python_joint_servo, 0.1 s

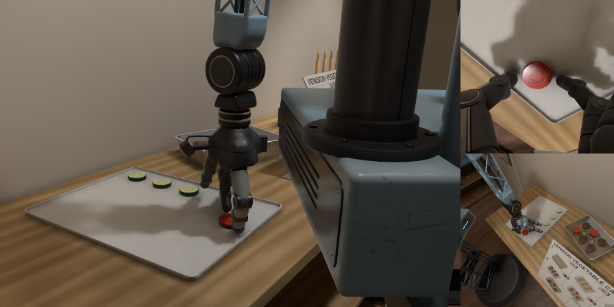R joints -35 43 2 131 -16 6 39, 430 282 32, 1 0 -100, 97 24 1, 62, tips 0 -44 176, 30 125 157, 0 41 178, -30 125 157. Torso joints 643. Camera -339 305 398, 95 -2 -31, -2 -100 2
arm.servo_j([-0.615, 0.743, 0.040, 2.291, -0.276, 0.105, 0.678])
arm.gripper.move(0.062)
arm.move_thumb(0.000, -0.044, 0.176)
arm.move_index(0.030, 0.125, 0.157)
arm.move_middle(0.000, 0.041, 0.178)
arm.move_ring(-0.030, 0.125, 0.157)
torso.move(0.643)

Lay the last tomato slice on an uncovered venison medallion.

arm.servo_j([-0.621, 0.754, 0.035, 2.288, -0.273, 0.093, 0.682])
arm.gripper.move(0.063)
arm.move_thumb(0.000, -0.045, 0.176)
arm.move_middle(0.000, 0.042, 0.178)
